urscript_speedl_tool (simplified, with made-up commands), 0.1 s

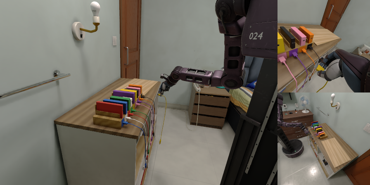R 155 336 898, -31 95 -1, -4 0 100, 11, tips 13 28 104, 20 51 105, 5 51 105, -8 36 47, -18 35 43. Base. Camera 1214, 1 34 94, 100 -3 0

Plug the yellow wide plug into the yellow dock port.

speedl(in_tool([0.000, 0.000, 0.000, 0.00, 0.00, 0.00]), a=5)
rq_move(255)
set_thumb([0.000, 0.000, 0.000])
set_index([0.000, 0.000, 0.000])
set_middle([0.000, 0.000, 0.000])
set_ring([0.000, 0.000, 0.000])
set_little([0.000, 0.000, 0.000])
set_base([0.016, 0.101, 0.05])
